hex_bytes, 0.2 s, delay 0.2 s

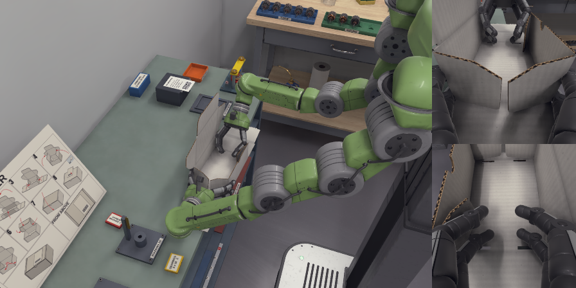R 67 1034 1007, -28 67 -69, -92 1 38, 34, tips 19 -27 148, 18 23 147, -18 26 147, -18 -22 146. L 10 1039 872, 38 28 88, 92 0 -39, 126, tips 19 73 146, 18 -73 145, -18 -73 146, -18 74 146. Base. Camera 1921, 2 70 71, 100 -2 0

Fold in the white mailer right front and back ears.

7F180E80C7F38047ECC368008198068008008008008008008008008007E980881083E7DB7ED17B800800800800800800800800800800800800800800800
